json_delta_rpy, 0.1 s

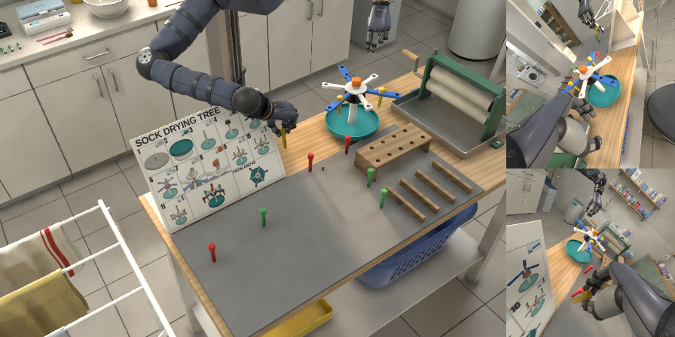R 285 -397 1072, 7 12 -99, 48 87 14, 11, tips 15 32 124, 24 58 126, 6 58 125, -10 42 56, -22 41 51. L 404 158 1062, 0 0 -100, -20 98 0, 35, tips 15 -22 124, 23 -72 125, 6 -72 125, -10 -40 66, -21 -39 60. Base. Camera 685 -1386 1984, -32 63 -71, 91 41 -5

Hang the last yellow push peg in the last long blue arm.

{"right": {"position": {"x": 5.5, "y": 26.0, "z": 5.4}, "rotation": {"roll": -0.1, "pitch": 0.1, "yaw": 5.8}, "grip": 0.00}}
